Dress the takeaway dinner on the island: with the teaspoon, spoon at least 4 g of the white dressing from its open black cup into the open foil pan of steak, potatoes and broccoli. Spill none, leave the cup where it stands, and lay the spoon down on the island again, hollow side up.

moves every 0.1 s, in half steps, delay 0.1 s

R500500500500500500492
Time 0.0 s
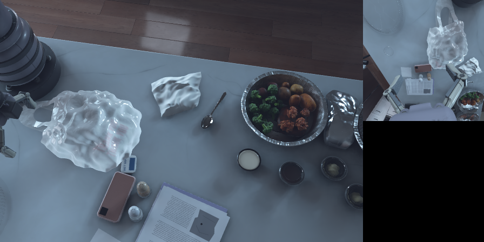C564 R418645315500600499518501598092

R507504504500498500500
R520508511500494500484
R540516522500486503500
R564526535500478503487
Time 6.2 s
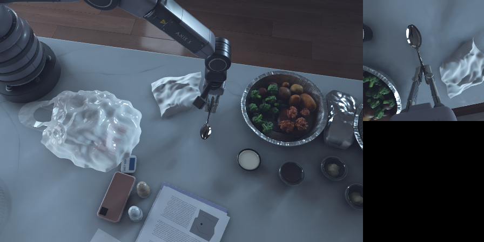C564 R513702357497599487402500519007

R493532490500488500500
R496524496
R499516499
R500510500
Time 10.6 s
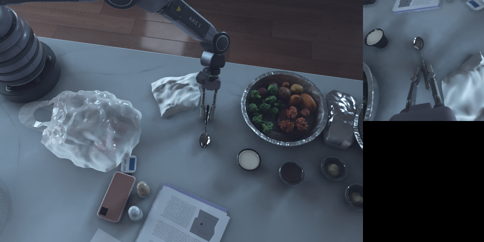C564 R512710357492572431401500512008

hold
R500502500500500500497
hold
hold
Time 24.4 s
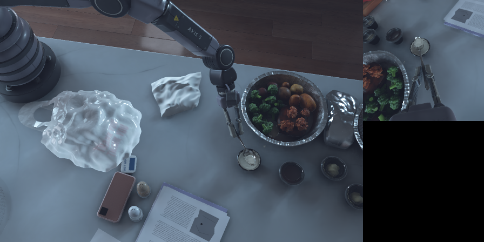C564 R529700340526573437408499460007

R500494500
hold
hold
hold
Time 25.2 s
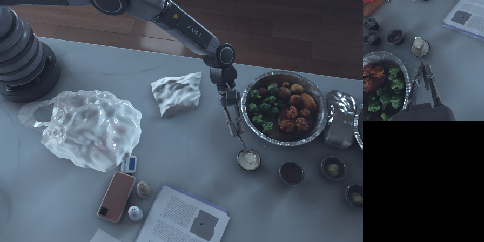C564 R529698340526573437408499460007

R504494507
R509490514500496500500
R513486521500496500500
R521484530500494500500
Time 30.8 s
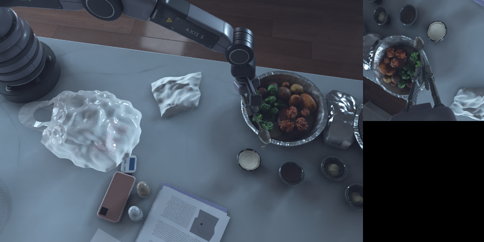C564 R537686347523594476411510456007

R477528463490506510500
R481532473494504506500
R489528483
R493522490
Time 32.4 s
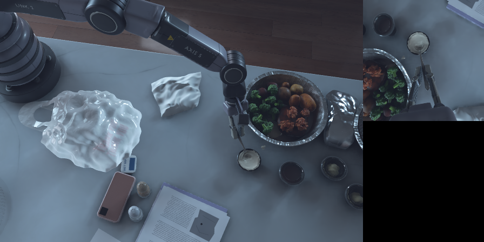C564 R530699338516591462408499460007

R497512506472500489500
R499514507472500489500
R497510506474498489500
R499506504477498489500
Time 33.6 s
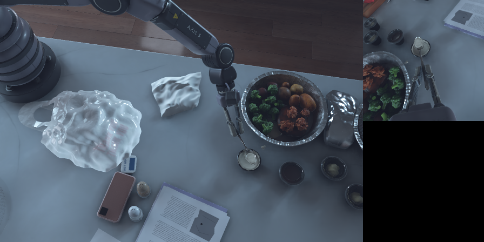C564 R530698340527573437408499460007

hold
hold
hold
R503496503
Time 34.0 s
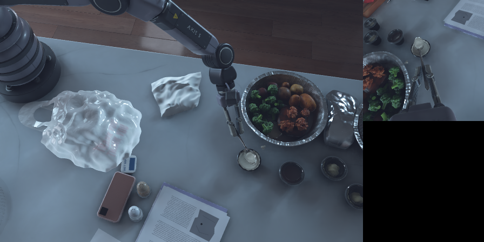C564 R530698340527573437408499460007

R504492507500498500500
R509490514
R514488523500496500500
R520484531500494500500
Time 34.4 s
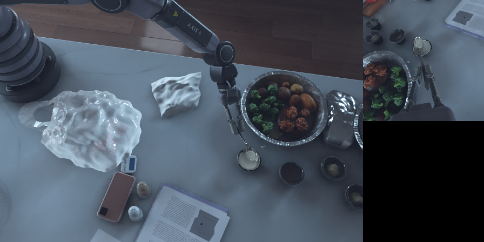C564 R530697341527573437409499459007

R524484535500492500500
R529486542500490500500
R530490546500490500500
R530492546501490499500
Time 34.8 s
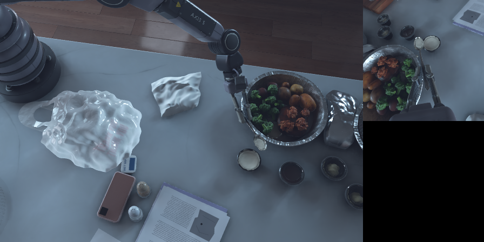C564 R536694349531573439411499454007

R529494545504490499500
R523492534511492497500
R517488525518492496500
R510484513525492494500
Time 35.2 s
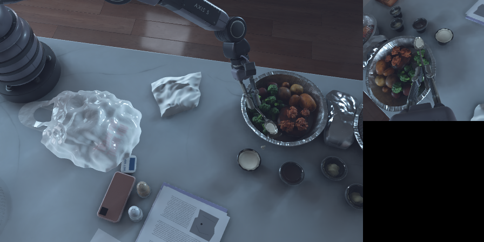C564 R542693358536575444414502448007

R504486504530494493500
R501486499534496491500
R500484497537498491500
R501482496538500493500
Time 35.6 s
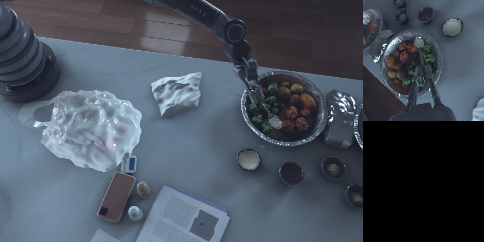C564 R543690359542583463418518446007

R501484496537500494500
R501486493537500494500
R503484494537502494500
R506484494537504497500
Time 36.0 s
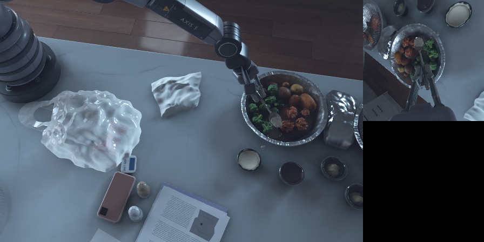C564 R543686358547587485419536454007

R506486494537506497500
R506486494537506497500
R506486494537506497500
R506488494531506500500
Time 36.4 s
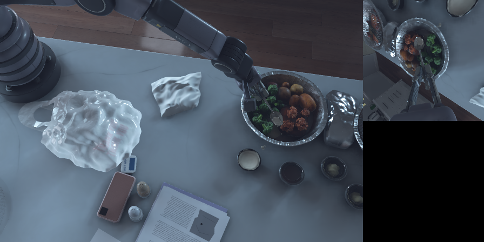C564 R544683357550587507419549468007

R506492494525506500500
R504494496517506500500
R503498497511504500500
hold
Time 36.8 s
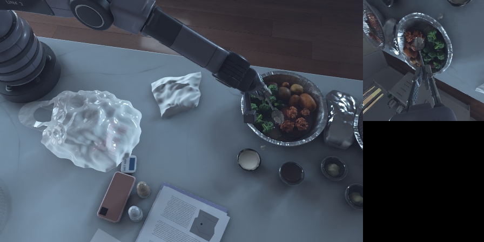C564 R545681355551584521418554482007

R500500500501500501500
hold
hold
hold
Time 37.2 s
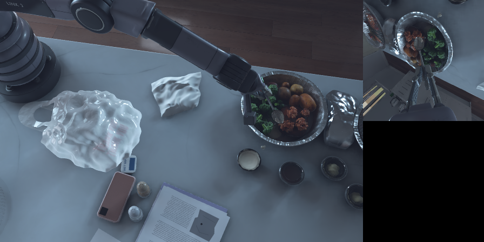C564 R545681355550583523418554483007

hold
hold
hold
hold
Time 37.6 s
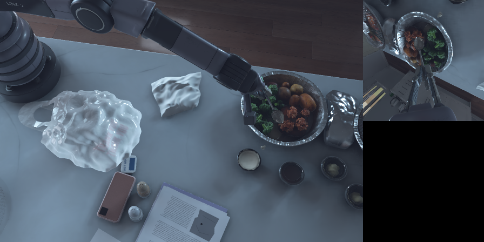C564 R545681355550583523418554483007

hold
hold
hold
hold
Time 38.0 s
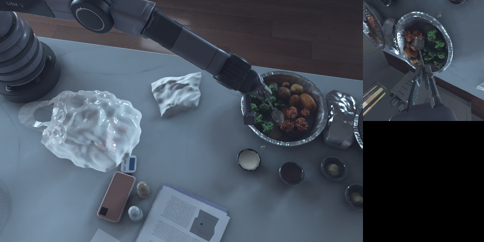C564 R545681355550583523418554483007

hold
hold
hold
hold
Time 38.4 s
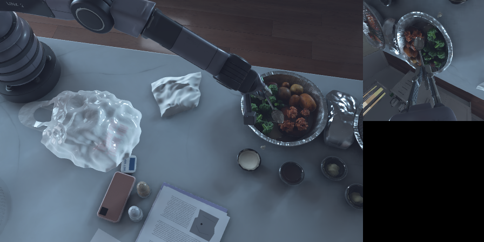C564 R545681355550583523418554483007

hold
hold
hold
hold
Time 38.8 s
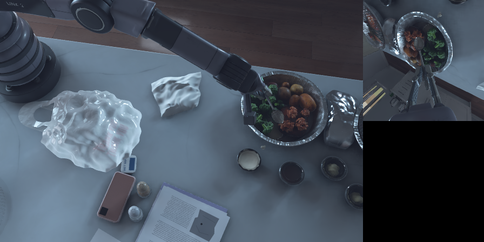C564 R545681355550583523418554483007

hold
R500500500496498501500
R499502499490496501500
R496504499482492504500
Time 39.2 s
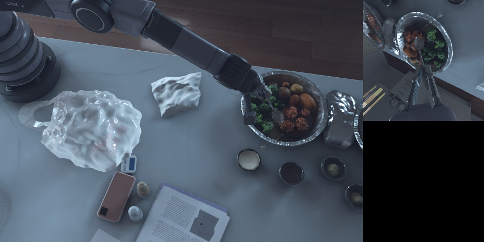C564 R545681355550584522418554482007

R494504500475490509500
R493506501470488510500
R492508500468488510500
R491508497466490512500
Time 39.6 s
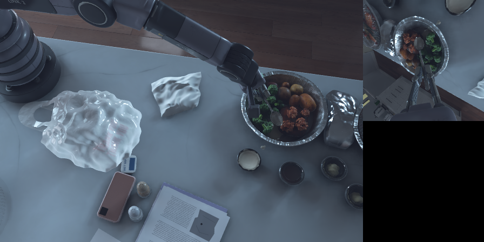C564 R544682355544589511417545468007

R491508494468492513500
R484510482468496516500
R476512470469502517500
R470514456472508520500
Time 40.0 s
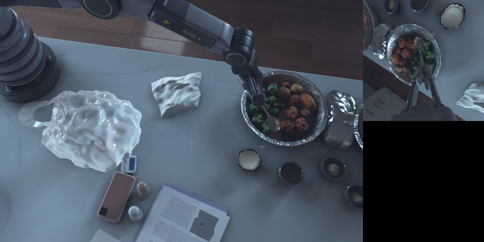C564 R542684353534593491415527454007

R466516449473512521500
R467518451479512519500
R473522456483510514500
R479528465490506510500
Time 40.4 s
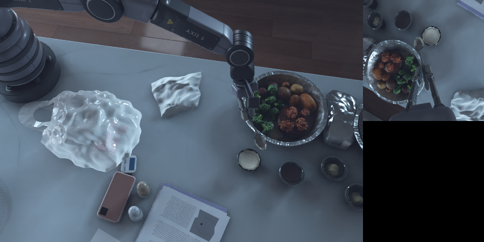C564 R535687344519594471410506458007

R483534475
R487528485
R491522492
R497514497
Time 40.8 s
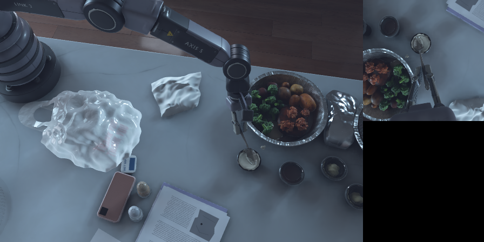C564 R531693338514593467408500460007

R499512499
R500508500
R500508500
R500508500
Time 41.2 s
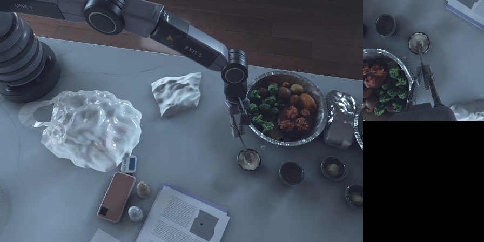C564 R530696337514593467408500460007

R500508500
R500506500
R500504500497500500500
R500504500491500497500
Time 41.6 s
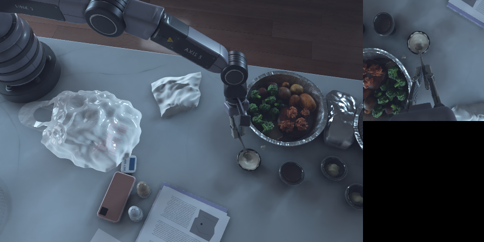C564 R530698338514593467408500460007

R499508504486500494500
R497510506480500492500
R497512509474500489500
R497512506473500487500
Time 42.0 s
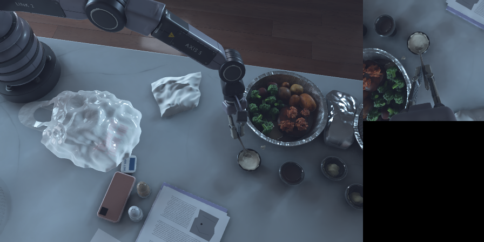C564 R530699338517589458408499460007

R497514506473500487500
R497510506473500487500
R499506504477500489500
R500494503486500494500
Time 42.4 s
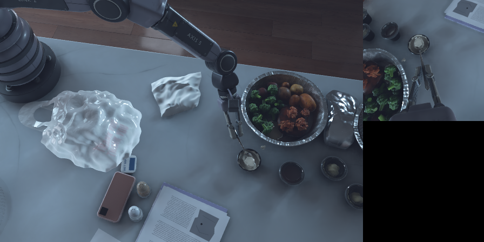C564 R529702339525577441408499460007

R500486500
R500482500
R500486500
R500490500
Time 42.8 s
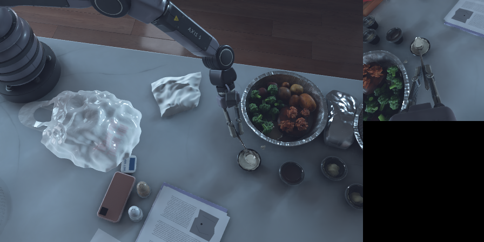C564 R529700340526573437408499460007

R500494500
hold
hold
hold
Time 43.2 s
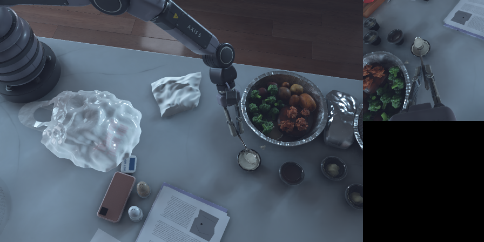C564 R530698340526573437408499460007

hold
hold
hold
R503498503500498500500
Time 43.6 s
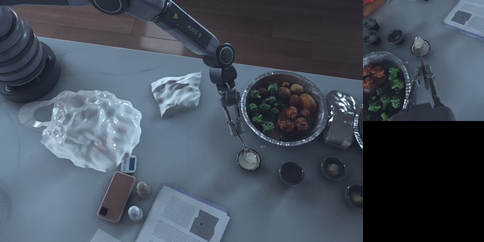C564 R530698340526573437408499460007

R504494507
R509488514500498500500
R513486521500496500500
R521484530500494500500
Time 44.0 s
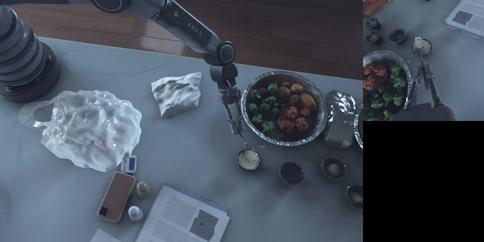C564 R531697341527573437409499459007

R526484537500492500500
R527488544500492500500
R530492546500490500500
R530492546501490499500
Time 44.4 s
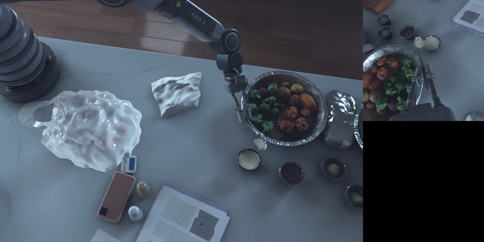C564 R536694349530573439411499454007

R529492542506490497500
R523490534511492494500
R517488525517492494500
R510486513525492494500
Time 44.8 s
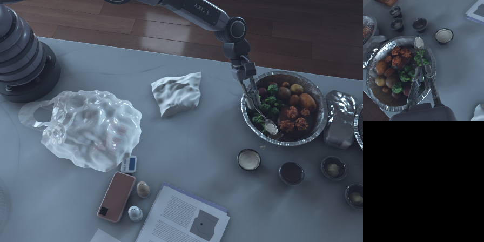C564 R542692358536575444414503448007

R504486504532494493500
R501484499535496493500
R500484497535498493500
R500484494535498493500
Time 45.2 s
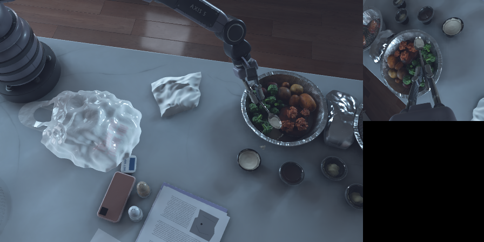C564 R543689359542583463417518447007

R501484496537500494500
R503484494537502494500
R503484494537502494500
R504484493537504494500
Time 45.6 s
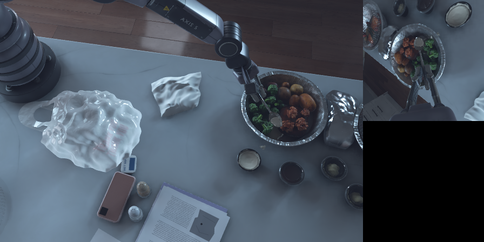C564 R543686358547587485419536454007

R506486494537504497500
R506488494538506498500
R507486496535508498500
R506488494531508500500
